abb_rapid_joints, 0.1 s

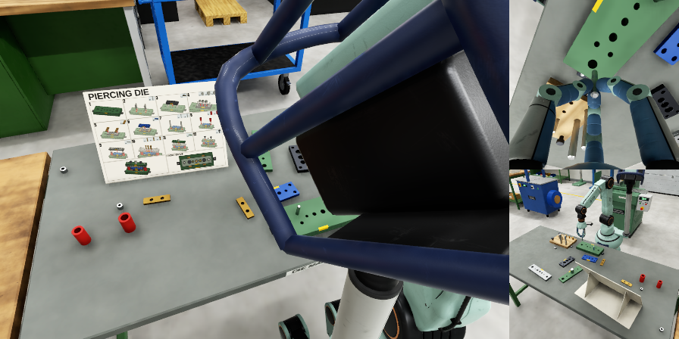R joints 14 -10 123 3 55 -21, 314 -78 130, 1 -2 -100, 99 10 1, 5, tips 0 -10 146, 10 6 146, -9 5 146. Torso joints 126. Base. Camera -94 377 759, 64 -25 -73, -33 -94 3
MoveAbsJ [14.0,-10.2,122.8,2.6,55.1,-21.0], vmax, fine, tool0;
g_MoveTo 5.4;
Set_thumb [0.0,-10.1,146.1];
Set_index [10.0,5.8,145.9];
Set_middle [-9.0,5.3,146.3];
Set_torso [125.5];
Set_base [0.0,0.0,0.0];

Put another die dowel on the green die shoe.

MoveAbsJ [3.3,-12.5,125.4,0.5,54.6,-8.4], vmax, fine, tool0;
g_MoveTo 0.0;
Set_thumb [0.0,-3.9,143.4];
Set_index [1.7,1.1,141.4];
Set_middle [-0.7,0.6,141.8];
